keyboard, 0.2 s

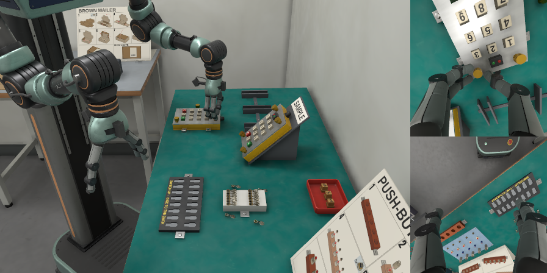R -219 477 628, 0 100 0, 61 0 80, 126, tips 0 -75 146, 12 74 147, -12 74 147. L 11 623 1136, 0 100 0, 44 0 90, 18, tips 0 18 145, 12 -17 146, -12 -18 147. Base. Camera 679, -2 54 84, 100 4 0

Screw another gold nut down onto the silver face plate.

L> a1 q24
